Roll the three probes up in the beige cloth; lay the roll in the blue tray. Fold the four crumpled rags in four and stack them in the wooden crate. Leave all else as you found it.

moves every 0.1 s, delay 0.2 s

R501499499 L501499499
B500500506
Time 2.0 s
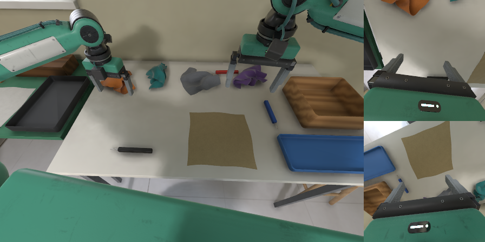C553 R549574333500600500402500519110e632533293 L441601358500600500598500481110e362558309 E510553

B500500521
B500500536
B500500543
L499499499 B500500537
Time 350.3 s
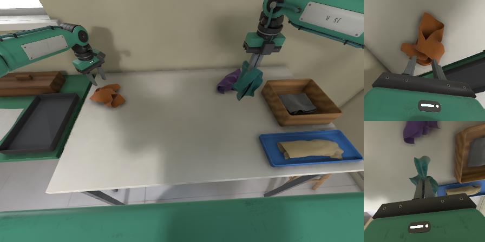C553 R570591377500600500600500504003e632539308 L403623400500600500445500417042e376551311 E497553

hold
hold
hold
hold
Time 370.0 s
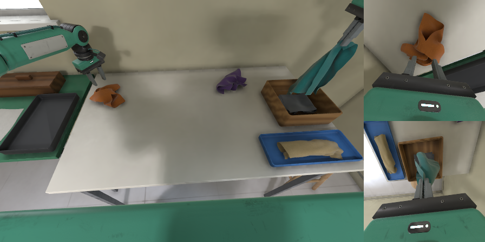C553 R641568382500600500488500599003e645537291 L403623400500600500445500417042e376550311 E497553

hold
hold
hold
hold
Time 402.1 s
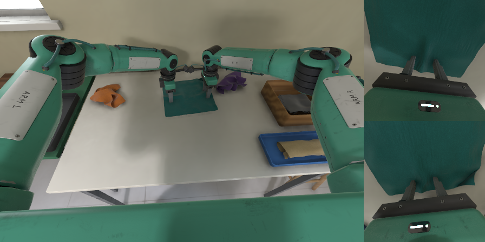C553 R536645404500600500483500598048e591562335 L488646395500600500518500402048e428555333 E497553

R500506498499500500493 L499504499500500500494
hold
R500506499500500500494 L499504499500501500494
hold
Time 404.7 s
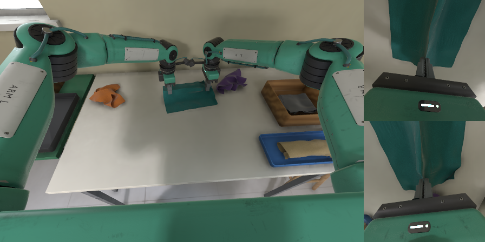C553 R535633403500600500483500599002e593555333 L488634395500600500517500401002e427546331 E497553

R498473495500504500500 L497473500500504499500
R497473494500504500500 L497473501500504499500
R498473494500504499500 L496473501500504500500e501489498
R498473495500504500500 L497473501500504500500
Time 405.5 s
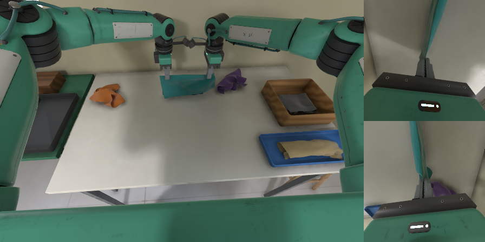C553 R534612400500600500494500600002e596543331 L486613397500600500506500400002e423535329 E497553

hold
hold
R500499499
hold
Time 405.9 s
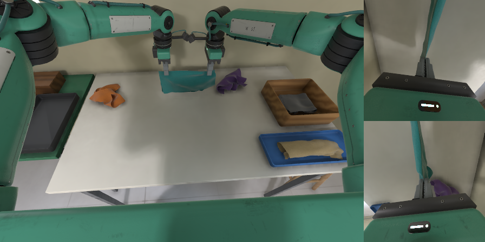C553 R534610399500600500495500600002e597543331 L485611397500600500504500400002e423535328 E497553

hold
R499499499
hold
hold
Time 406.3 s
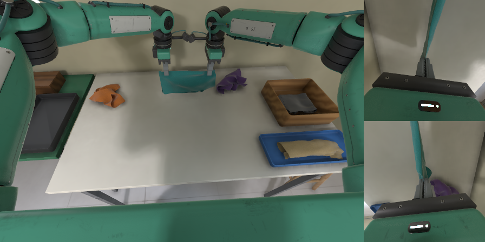C553 R534610399500600500495500600002e597543331 L485611397500600500504500400002e423535328 E497553

L500499498
hold
hold
hold
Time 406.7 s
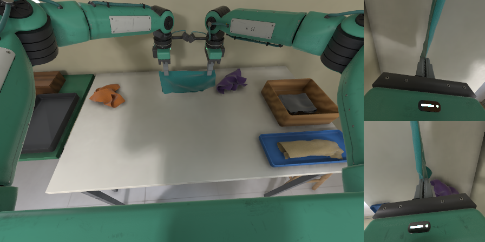C553 R534610399500600500495500600002e596543331 L486611397500600500504500400002e423535328 E497553

hold
hold
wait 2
R500505492 L499506492
R500512486 L500513486
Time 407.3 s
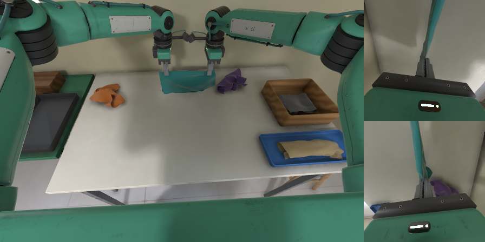C553 R534610399500600500495500600002e597543331 L485611397500600500504500400002e423535328 E497553

R500515482 L500516483e495502500
R500515482 L501515482
R501515480 L501515480
R501517477 L501517477
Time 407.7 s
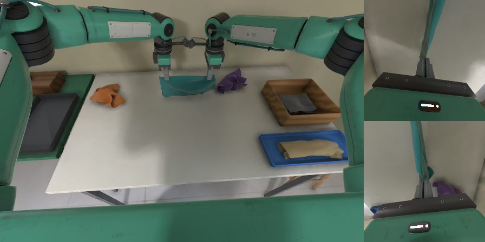C553 R534615394500600500495500600002e601544330 L486616392500600500504500400002e420535328 E497553

R501517475e510504496 L501518475
R501518473 L501518474
R501517474 L501518474e496501499
R501517474 L501517474
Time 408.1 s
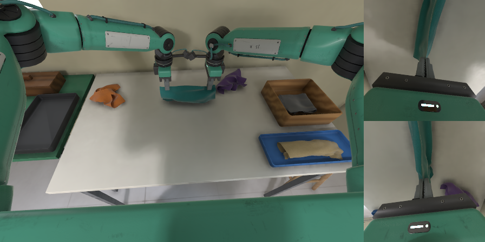C553 R534623385500600500495500600002e606546328 L486624382500600500504500400002e416536327 E497553

R501516475 L501516475
R501515476 L500516477
R500515477 L500515477
R501515477 L501515477
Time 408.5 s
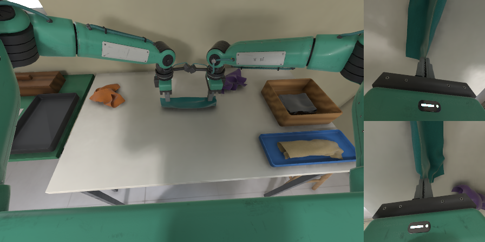C553 R535631373500600500495500600002e610548326 L486632371500600500504500400002e413536327 E497553

R501515477 L501515477e501503501
R501515476 L501515476
R501515474e504503498 L502515474
R501514474e504504498 L501516474
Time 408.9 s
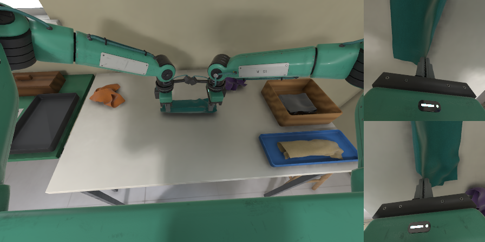C553 R535638364500600500495500600002e613551324 L487639361501600500504500400002e413536327 E497553

R500508483 L500509483
L500502494
hold
hold
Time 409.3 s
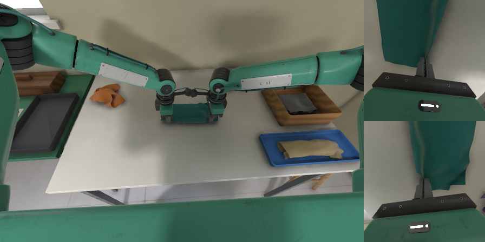C553 R535642357500600500495500600002e615551324 L487643354501600500504500400002e413537327 E497553

hold
hold
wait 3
R500499489 L500500490
R501499480 L501500480
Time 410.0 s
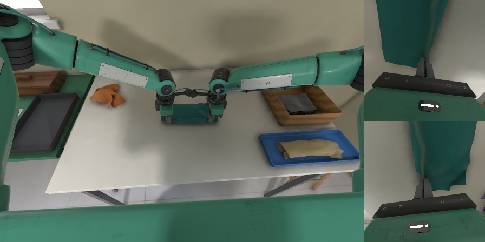C553 R535642357500600500495500600002e615551324 L487643354501600500504500400002e413537327 E497553

R501499475 L501499475
R501499475 L501499475e502494499
R501499475 L501500476
R501499478 L501500478
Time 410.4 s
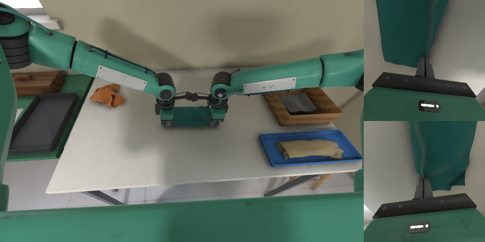C553 R536642348500600500495500600002e618551322 L488643346501600500504500400002e412535326 E497553

R501499486 L500500485
R500499494
hold
hold
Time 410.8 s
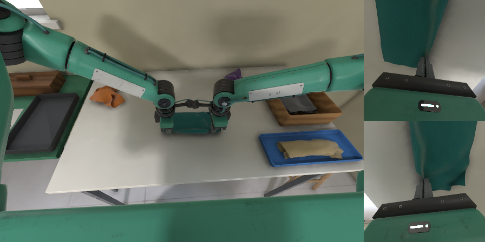C553 R536642342500600500495500600002e619551321 L488643340501600500504500400002e412533326 E497553

hold
R499486502e499490500 L500485502
R499472505 L500471505
R499465506 L499465506
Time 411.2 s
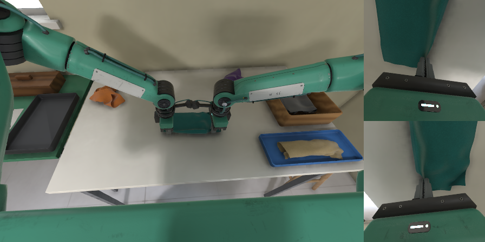C553 R536641342500600500495500600002e619550320 L488642340501600500504500400002e412533325 E497553

R499466505 L499466505
R499467506 L500466506e496484493
R500467507 L499466506e497483492
R500466507 L499466506
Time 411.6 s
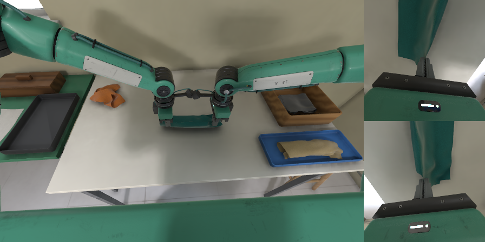C553 R536628345500600500495500600002e620543319 L488629343501600500504500400002e409526322 E497553

R499466506 L499466506
R499466506e499484497 L499466506
R499469506e499484497 L499469506
R499480503 L500480503
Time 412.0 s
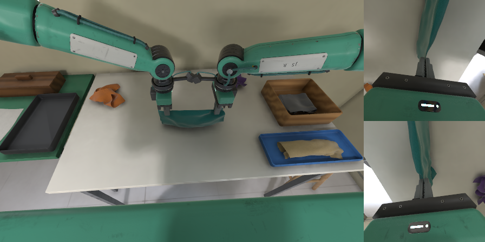C553 R536614348499600500495500600002e621536317 L488615346500600500504500400002e406519319 E497553

L500492500
hold
hold
L499500499
